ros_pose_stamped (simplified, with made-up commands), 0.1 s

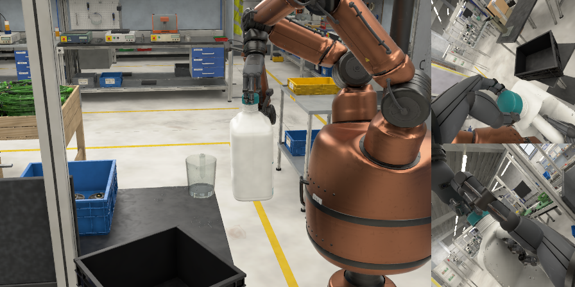R 348 -67 500, -21 97 13, 98 20 6, 17, tips 103 3 28, 17 35 65, 5 31 57, -14 25 46. L 373 -43 576, -5 -3 -100, -26 -97 4, 40, tips 12 -12 105, 20 -64 105, 5 -64 105, -8 -36 47. Camera 614 1250 897, -11 -94 -33, -99 11 0
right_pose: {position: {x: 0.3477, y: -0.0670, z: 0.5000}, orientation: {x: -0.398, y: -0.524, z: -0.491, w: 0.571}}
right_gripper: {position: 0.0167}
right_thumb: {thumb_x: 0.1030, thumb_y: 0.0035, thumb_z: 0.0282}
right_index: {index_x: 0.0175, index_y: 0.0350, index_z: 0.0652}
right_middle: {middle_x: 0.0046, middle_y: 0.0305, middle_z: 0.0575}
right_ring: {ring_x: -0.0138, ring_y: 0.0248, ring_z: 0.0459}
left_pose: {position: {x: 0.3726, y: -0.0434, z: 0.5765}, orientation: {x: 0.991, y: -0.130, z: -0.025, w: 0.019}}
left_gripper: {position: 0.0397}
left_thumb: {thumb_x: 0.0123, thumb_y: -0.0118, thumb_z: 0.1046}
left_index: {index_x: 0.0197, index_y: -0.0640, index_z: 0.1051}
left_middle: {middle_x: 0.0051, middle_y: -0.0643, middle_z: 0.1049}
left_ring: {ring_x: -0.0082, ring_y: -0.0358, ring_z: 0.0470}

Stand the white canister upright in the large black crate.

right_pose: {position: {x: 0.3467, y: -0.0665, z: 0.5039}, orientation: {x: -0.393, y: -0.524, z: -0.496, w: 0.570}}
right_gripper: {position: 0.0181}
right_thumb: {thumb_x: 0.1032, thumb_y: 0.0033, thumb_z: 0.0282}
right_index: {index_x: 0.0174, index_y: 0.0351, index_z: 0.0606}
right_middle: {middle_x: 0.0047, middle_y: 0.0324, middle_z: 0.0561}
right_ring: {ring_x: -0.0147, ring_y: 0.0282, ring_z: 0.0463}
left_pose: {position: {x: 0.3711, y: -0.0432, z: 0.5720}, orientation: {x: 0.991, y: -0.129, z: -0.024, w: 0.019}}
left_gripper: {position: 0.0247}
left_thumb: {thumb_x: 0.0156, thumb_y: -0.0459, thumb_z: 0.0945}
left_index: {index_x: 0.0182, index_y: -0.0470, index_z: 0.1013}
left_middle: {middle_x: 0.0051, middle_y: -0.0480, middle_z: 0.0996}
left_ring: {ring_x: -0.0082, ring_y: -0.0358, ring_z: 0.0469}
